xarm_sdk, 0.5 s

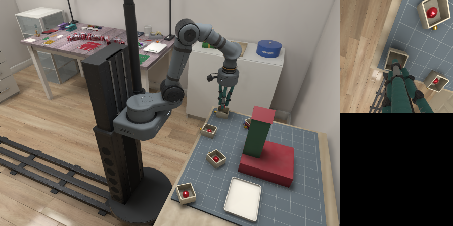R 409 257 80, 0 1 -100, 91 -41 0, 25. Base. Camera 561 -795 804, -32 73 -61, 92 40 0
arm.set_servo_cartesian([409.4, 257.5, 79.8, -179.9, -0.4, 65.6])
arm.set_gripper_position(165)
base.move(0.0, 0.0, 0.0)

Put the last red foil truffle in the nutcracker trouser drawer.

arm.set_servo_cartesian([414.1, 263.8, 52.6, -179.9, -0.4, 65.6])
arm.set_gripper_position(155)
